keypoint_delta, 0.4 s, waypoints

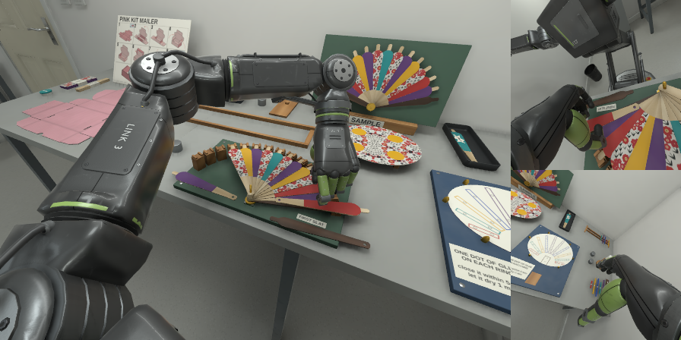R 556 91 34, 0 100 0, 58 0 82, 96, tips 15 -12 123, 21 106 124, 4 106 125, -13 107 122, -28 104 102. L 125 333 328, 0 100 -2, 4 2 100, 21, tips 16 -21 106, 17 -72 108, 6 -44 74, -10 -41 66, -22 -39 59. Base. Head 35 40. Camera 1252, 0 64 77, 100 0 0

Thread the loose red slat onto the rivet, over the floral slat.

R500500500500499500499499500 L510520495505500502494499494t500500500i500500500m500500500r500500499l500500500 B501500500
